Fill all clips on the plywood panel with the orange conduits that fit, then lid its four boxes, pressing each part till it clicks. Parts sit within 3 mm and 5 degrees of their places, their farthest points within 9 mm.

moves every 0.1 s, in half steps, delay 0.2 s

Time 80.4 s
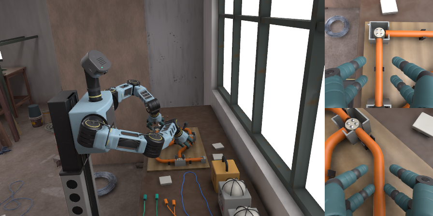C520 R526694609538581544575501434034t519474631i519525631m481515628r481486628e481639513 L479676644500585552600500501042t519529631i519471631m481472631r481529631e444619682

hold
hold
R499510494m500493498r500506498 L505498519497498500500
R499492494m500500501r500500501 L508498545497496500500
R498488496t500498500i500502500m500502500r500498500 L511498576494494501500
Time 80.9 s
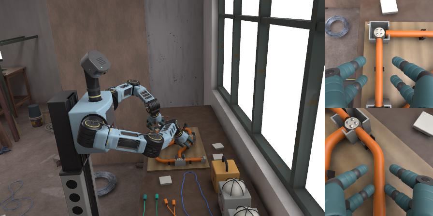C520 R526694610538581544575501434034t519474631i519525631m481515628r481486627e481639514 L479676645500585552600500501042t519529631i519471631m481472631r481529631e443619682

R498484496t500495500i500505500m500504500r500497500 L512496597493494499500
R497468495t500489500i500511500m500515501r500487501 L512494610491492498500
R493450489501498498500t500479500i500521500m500527503r500471502 L512492615491492498500
R485434470501490498500i500519500m500527503r500472503 L514494619493492499500
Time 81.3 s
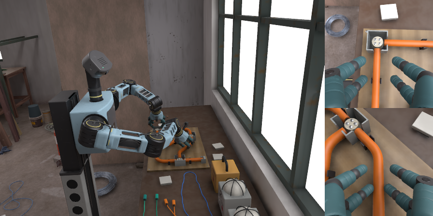C520 R527692609538582544575501434040t519471631i519528631m481518628r481482628e482638512 L482676658498588548600500504042t519529631i519471631m481472631r481529631e429617686

R476430444500482500500e512480428 L516496621493492499500
R465444415500474500500m500510500 L516496621494492498500
R456464395500468500500m500505500r500496500 L514496619493492497500
R452484384499464502500 L512496615493494497500
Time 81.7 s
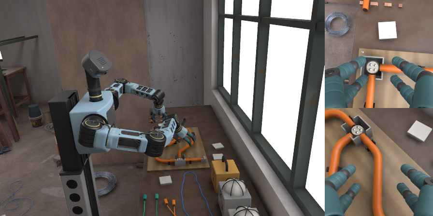C520 R524682604535581546579501439078t519452631i519547631m481544631r481455631e484635501 L485676679495590543600501509042t519529631i519471631m481472631r481529631e418616687

R450494380499462502500 L513496608494494498500
R449498382499460502500r500499500 L511496588496496499500
R449500382499460502500 L507496565497496497500
R449500382499462502500 L504498537
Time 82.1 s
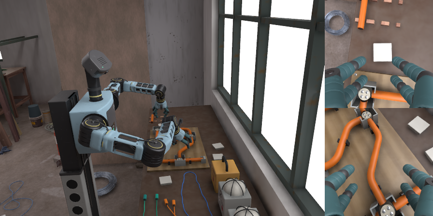C520 R516678584525581553590500456080t519452631i519548631m481547631r481453631e481634479 L488675698494592538599501513042t519529631i519471631m481472631r481529631e415615687

R450500380499462502500
R450502380499462502500
R449502382499460502500
R451502383499460502500
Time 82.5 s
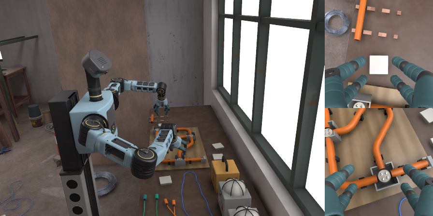C520 R507678564513581557597500478080t519452631i519548631m481548631r481452631e470632459 L489675705495593537599500515042t519529631i519471631m481472631r481529631e415615687

R449506384499462502500
R453520390499464502500
R458532402499468502500
R470542432499476502500
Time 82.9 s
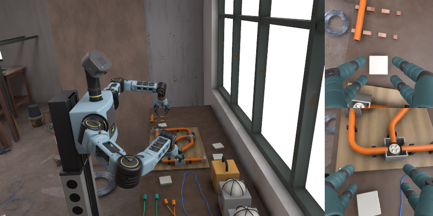C520 R498679544500582558600500500080t519452631i519548631m481548631r481452631e457629446 L489675705495593537599500515042t519529631i519471631m481472631r481529631e415615687

R483544463
R493532487
R497518495
hold
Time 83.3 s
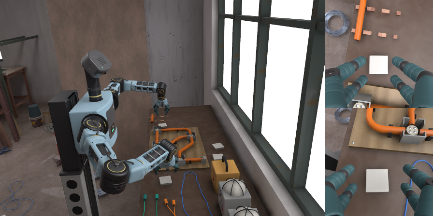C520 R494686534493582557599500513080t519452631i519548631m481548631r481452631e451630442 L489675705495593537599500515042t519529631i519471631m481472631r481529631e415615687

hold
hold
hold
L498498499
hold
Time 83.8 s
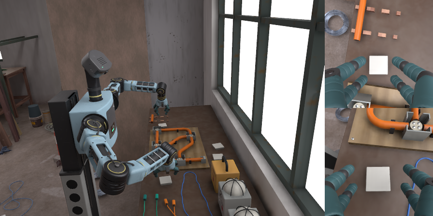C520 R493687533492582557599500513080t519452631i519548631m481548631r481452631e451630442 L489675705495593537599500515042t519529631i519471631m481472631r481529631e415615687

R499500502
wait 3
R496516499t500504500i500497500m500497500r500503500
R494534501t500507500i500489500m500489500r500511500
R493544502501498498500t500503500i500497500m500497500r500503500
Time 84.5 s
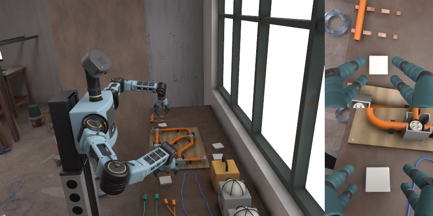C520 R494687534492582557599500513080t519452631i519548631m481548631r481452631e451630442 L489675705495593537599500515042t519529631i519471631m481472631r481529631e415615687

R494544501t500509499i500485499m500486499r500515499
R496538499t500499500i500503500m500503500r500497500
R496530499t500498500
R496518499i500507500m500507500
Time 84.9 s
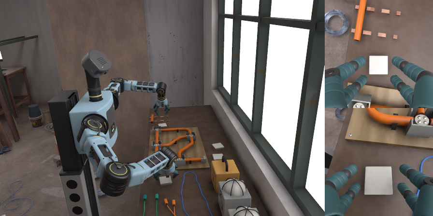C520 R493695534492582557599500514063t519460631i519538631m481538631r481462631e452633443 L489675705495593537599500515042t519529631i519471631m481472631r481529631e415615687

R498508499
hold
hold
hold
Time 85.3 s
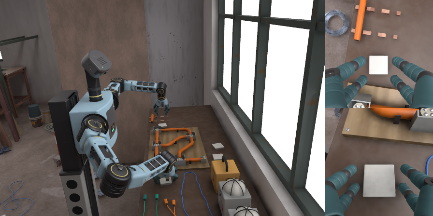C520 R493698534492582557599500514072t519456631i519544631m481544631r481456631e452634444 L489675705495593537599500515042t519529631i519471631m481472631r481529631e415615687

Rt500517500i500485500m500485500r500515500
Rt500521500i500486500m500489501r500511501
Rt500521500i500487500m500484499r500516499
Rt500514499i500488500m500484498r500516498
Ri500489500
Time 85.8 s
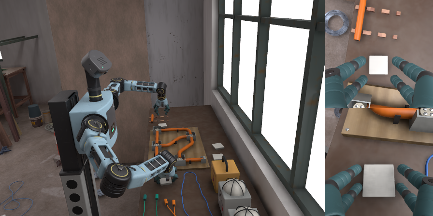C520 R493698534492582557599500514045t519472632i519534631m481536632r481464632e452634444 L489675705495593537599500515042t519529631i519471631m481472631r481529631e415615687

Ri500489500
Rt500501500i500492500
hold
hold
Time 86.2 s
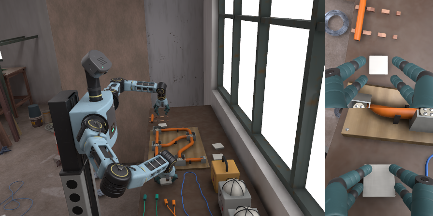C520 R493698534492582557599500514024t519482631i519522631m481535632r481465632e452634444 L489675705495593537599500515042t519529631i519471631m481472631r481529631e415615687

hold
R498476499
R497452503
R495422516e510472498
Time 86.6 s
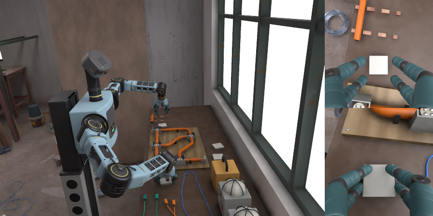C520 R493698534492582557599500514020t519482631i519518631m481535632r481465632e452634444 L489675705495593537599500515042t519529631i519471631m481472631r481529631e415615687

R491408536500502500500
R487416567
R483438594502504501500
R481466613502504501500
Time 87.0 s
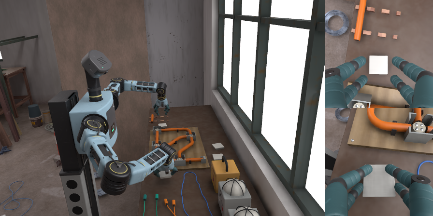C520 R492685538493582557599499513020t519482631i519518631m481535632r481465632e455630444 L489675705495593537599500515042t519529631i519471631m481472631r481529631e415615687

R479484622502506501500
R478494626503506500500
R476498628503506500500
R475498626503506500500
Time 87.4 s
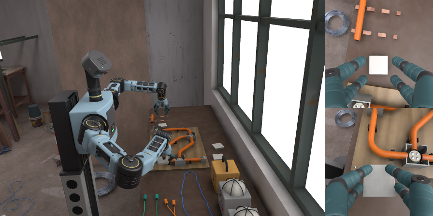C520 R489679557494582557599500510020t519482631i519518631m481535632r481465632e468633456 L489675705495593537599500515042t519529631i519471631m481472631r481529631e415615687

R476498625501506498500e558512609
R478500626501506498500e552506611
R478500626501506498500e542508616
R478500626503506500500
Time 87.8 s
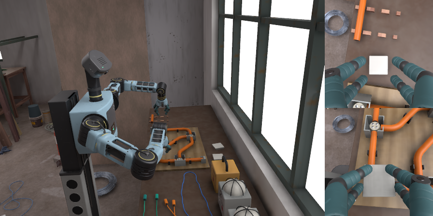C520 R486679580496582557600500507020t519482631i519518631m481535632r481465632e479635475 L489675705495593537599500515042t519529631i519471631m481472631r481529631e415615687

R476500625504506498500
R477506620504506498500
R479512612504506498500
R485522583
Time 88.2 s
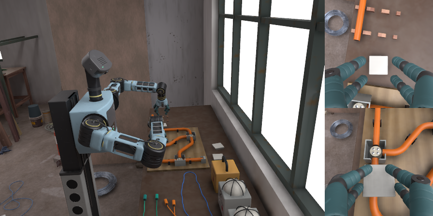C520 R482679602498581558600500504020t519482631i519518631m481535632r481465632e483637496 L489675705495593537599500515042t519529631i519471631m481472631r481529631e415615687

R490528551501504498500
R495522522
R498512506
hold
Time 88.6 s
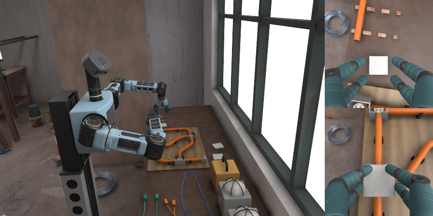C520 R480683616499581558600500501020t519482631i519518631m481535632r481465632e482639507 L489675705495593537599500515042t519529631i519471631m481472631r481529631e415615687

hold
R498500499
hold
R497506500
R496514499
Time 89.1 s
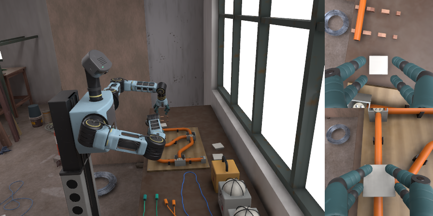C520 R480684617500581559600500501020t519482631i519518631m481535632r481465632e482639508 L489675705495593537599500515042t519529631i519471631m481472631r481529631e415615687

R496518499
R497520500
R498516499496500499500
R497514500490500500500
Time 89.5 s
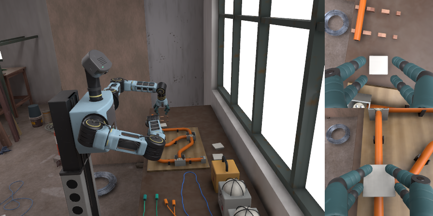C520 R480686617500581559600500501020t519482631i519518631m481535632r481465632e482640508 L489675705495593537599500515042t519529631i519471631m481472631r481529631e415615687

R499516502479500501500
R499522504469500500500
R501524506462500500500
R498526506460500499500
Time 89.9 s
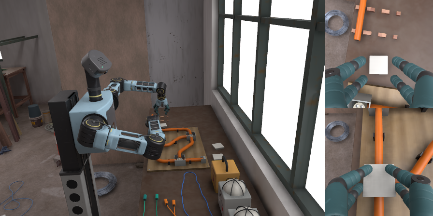C520 R480688617500585553600500501020t519482631i519518631m481535632r481465632e482638513 L489675705495593537599500515042t519529631i519471631m481472631r481529631e415615687

R499528504467500499500
R499528502474500500500
hold
Rt500499502
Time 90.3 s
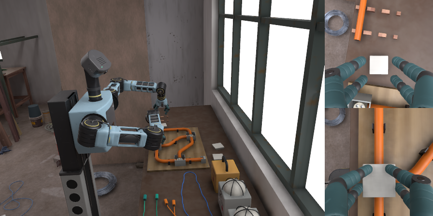C520 R480689618500594534600499501020t519482630i519518631m481535631r481465631e480633524 L488675705495593537599500515042t519529631i519471631m481472631r481529631e416615687

R501530498494502501500
Rt500498503i500499502
R501530498t499497504i500497502
R501528498t500498502i500500501m500488499r500511499 L502502501t500506500i500494500m500493501r500506500
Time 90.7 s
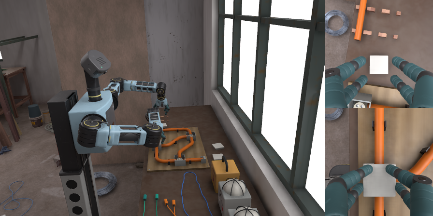C520 R480689618500595532600500501020t519483630i519519631m481536632r481466631e480633525 L488675705495593537599500515042t519529631i519471631m481472631r481529631e416615687

R501516498t500499500i500500499m500496500r500504500 L502516501t500518500i500482500m500481501r500518500
R500502500t500499499i500501499m500501500r500499500 L502532501t500518500i500482500m500481500r500519500
R500498500t500496500i500504500m500503500r500497500 L500550500r500514500
R501492496t500494500i500506500m500505500r500495500 L500558497
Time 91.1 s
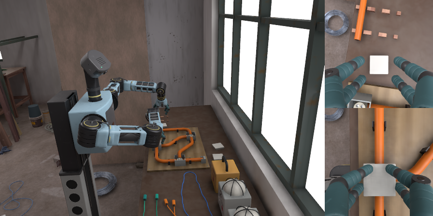C520 R480688618500595531600500501020t519483631i519519631m481537632r481465632e480633525 L488676705495593537599500515062t519540632i519462632m481462632r481538631e416616687

R502480481498504499500t500474500i500525500m500516499r500483499 L498552496500500500500
R507466459501508498500t500469499i500529500m500520499r500475498 L495540496
R515462427506516499500t500477500i500523500m500513499r500484499 L497522497
R523466398507522501500t500490500i500512500m500503500r500496500
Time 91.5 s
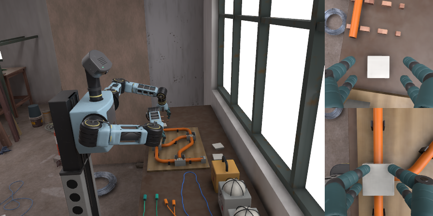C520 R481687617500596529600500500047t519468631i519531631m481545632r481455632e481631522 L489686705494593537599500515079t519548631i519453631m481452631r481547631e418616687

R530472377507526501500i500504500m500495500r500506500
R534476368507528501500m500494500r500509500
R533478367508530499500t500501500m500495500
R533478367507530498500e484504364
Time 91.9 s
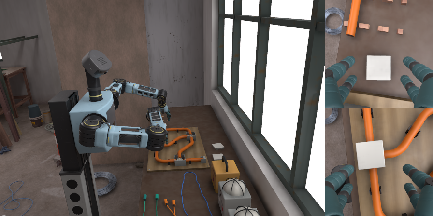C520 R485681600505594534599500487080t519451631i519548631m481552631r481447631e485630502 L489688705494593537599500515079t519548631i519453631m481452631r481548631e418616687

R533480367507530498500e473498365
R533480367507530498500e460498368
R533480367507530498500e449492369
R533480367507530498500e439486376
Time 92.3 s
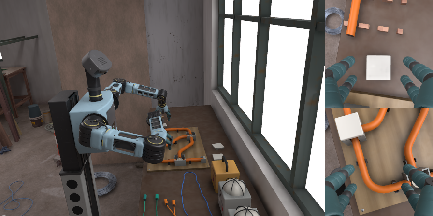C520 R491677577512592537595500469080t519452631i519548631m481548631r481452631e481629477 L489688705494593537599500515079t519548631i519453631m481452631r481548631e418616687

R534480366507530498500
R536480367505530497500
R534480368505530497500
R533480367507530495500
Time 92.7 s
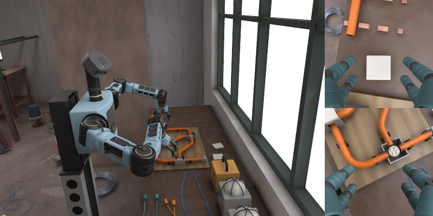C520 R497673555521590539588500453080t519452631i519548631m481548631r481452631e469627456 L489688705494593537599500515079t519548631i519453631m481452631r481548631e418616687

R533480367507530495500
R533480367507530495500
R534480368505530494500
R533480367505530494500
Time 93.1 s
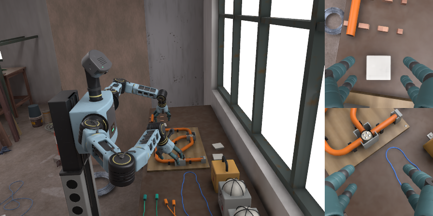C520 R503670532530587538578500438080t519452631i519548631m481548631r481452631e451623441 L489688705494593537599500515079t519548631i519453631m481452631r481548631e418616687

R533480367505530494500
R533478370505530494500
R534480373505530494500
R530480380503528493500
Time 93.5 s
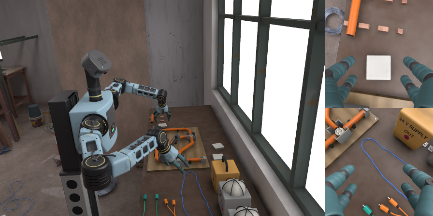C520 R509666509539585535566500425080t519452631i519548631m481548631r481452631e433618434 L489688705494593537599500515079t519548631i519453631m481452631r481548631e418616687

R524484401502522494500
R516488426501518496500
R510494456
hold
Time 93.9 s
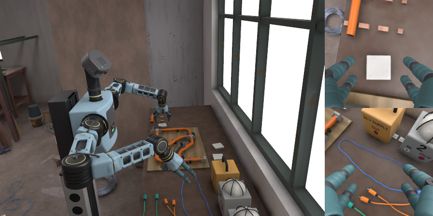C520 R515663489548582531554500416080t519452631i519548631m481548631r481452631e423614432 L489688705494593537599500515079t519548631i519453631m481452631r481548631e418616687

hold
hold
hold
hold
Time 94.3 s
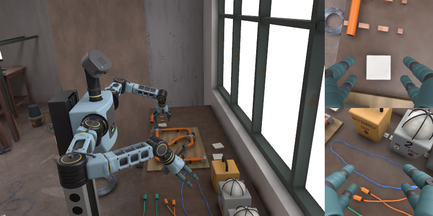C520 R516663486549582529551500414080t519452631i519548631m481548631r481452631e422614432 L489688705494593537599500515079t519548631i519453631m481452631r481548631e418616687

L497516497t500497500i500503500m500503500r500497500
L497534497t500493500i500511500m500512500r500489500
L496544499t500497500i500503500m500503500r500497500
L497544500t500491500i500514500m500515500r500486500
L496538499t500501500i500497500m500497500r500503500
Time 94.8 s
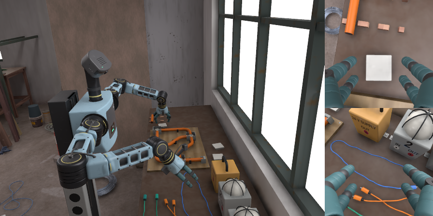C520 R516663486549582529551500414080t519452631i519548631m481548631r481452631e422614432 L489693705494593537599500515069t519543631i519459631m481459631r481542631e419617687

L497530497m500496500
L498518499
hold
hold
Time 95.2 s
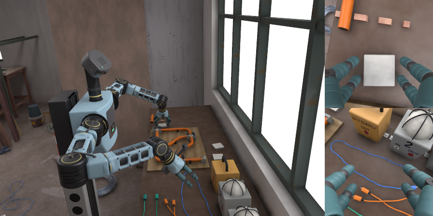C520 R516663486549582529551500414080t519452631i519548631m481548631r481452631e422614432 L488698705494593537599500515070t519544631i519457632m481457631r481543632e421618687

hold
Lt500492500i500508500m500508500r500492500
Lt500479500i500515500m500514500r500485500
Lt500479500m500516499r500484499
Lt500482499i500513500m500516498r500484498
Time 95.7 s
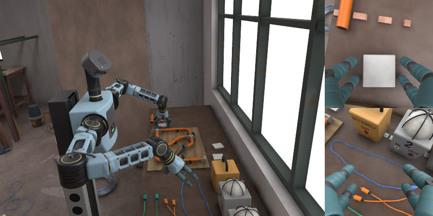C520 R516663486549582529551500414080t519452631i519548631m481548631r481452631e422614432 L488699705494593537599500515059t519536632i519462632m481461631r481538632e421618687

Li500511500m500516498r500484498
Lt500495500i500511500
Li500509499
hold
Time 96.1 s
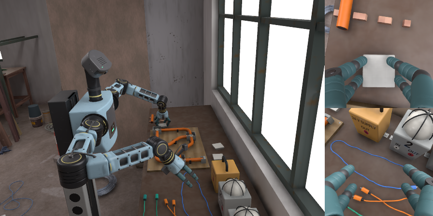C520 R516663486549582529551500414080t519452631i519548631m481548631r481452631e422614432 L488699705494593537599500515027t519519631i519476632m481465631r481535632e421618687

hold
hold
L498478499
L497454497
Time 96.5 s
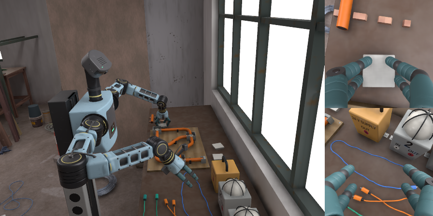C520 R516663486549582529551500414080t519452631i519548631m481548631r481452631e422614432 L488699705494593537599500515021t519518631i519481631m481465631r481535632e421618687

L494426488500502500500
L493410474500504500500
L485412449502506501500
Re502498501 L476428424502510501500e470498499
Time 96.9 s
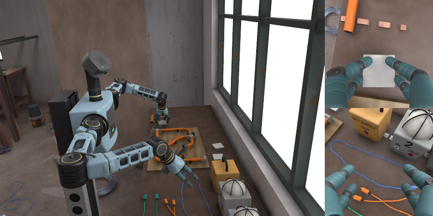C520 R516663486549582529551500414080t519452631i519548631m481548631r481452631e422614432 L488688703495593537599500514021t519518631i519482631m481465631r481535632e417616687

L471456402502512501500
L467480391502514501500
L467502391502514501500
L471516399500512500500
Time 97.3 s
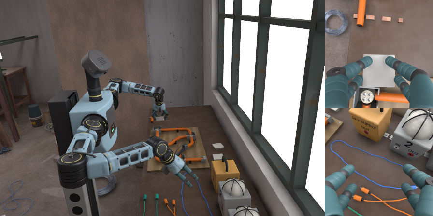C520 R516663486549582529551500414080t519452631i519548631m481548631r481452631e422614432 L484679688498592539600500507021t519518631i519482631m481465631r481535632e412615687

L479526427500508500500
L485532455
L492526481499502502500
hold
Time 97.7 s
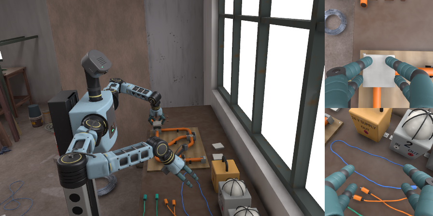C520 R516663485549582529551500414080t519452631i519548631m481548631r481452631e422614432 L480683674500592540600500501021t519518631i519482631m481465631r481535632e414616687

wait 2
L498498499
L498500499
L498506499
L498514499
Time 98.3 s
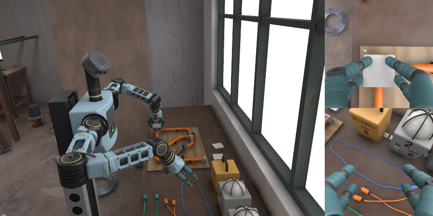C520 R516663486549582529551500414080t519452631i519548631m481548631r481452631e422614432 L480685674500592539600500501021t519518631i519482631m481465631r481535632e414616687

L498520499
L497522500
L497520500494498498500
L499518502488498498500
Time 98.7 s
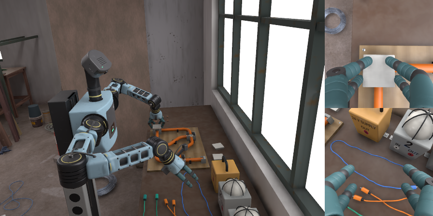C520 R516663486549582529551500414080t519452631i519548631m481548631r481452631e422614432 L480687673499592539600500501021t519518631i519482631m481465631r481535632e415616687

L497520503484500497500
L497522503483500499500
L497524503t500501500i500500501
hold
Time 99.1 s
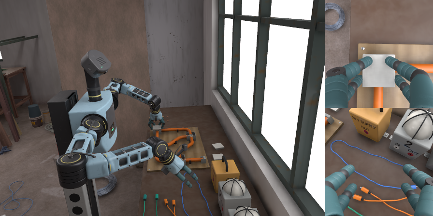C520 R515663485549582529551500414080t519452631i519548631m481548631r481452631e422614432 L480688673501594534600499501020t519518631i519482630m481465631r481535632e413615687

R502498504500500500500 L499522502496500502500t499501500i500501502
Lt499501501i500502502
Li500504502
L500520500t499500501i500503501m500511499r500488499
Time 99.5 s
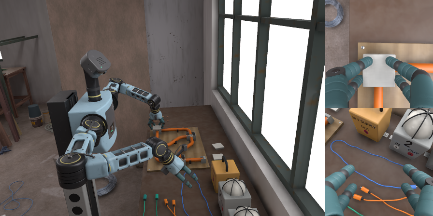C520 R515663485549582529551500414080t519452631i519548631m481548631r481452631e422614432 L479689674500595531600499501021t519519631i519482630m481465631r481535632e413615687

L500512500i500501500m500504500r500496500
L500504500t500501500i500498500m500498500r500501500
L500500500t500503500i500496500m500496500r500503500
L500494500t500506500i500494500m500495500r500505500
L503476497497502500500t500526500i500474500m500483499r500516499
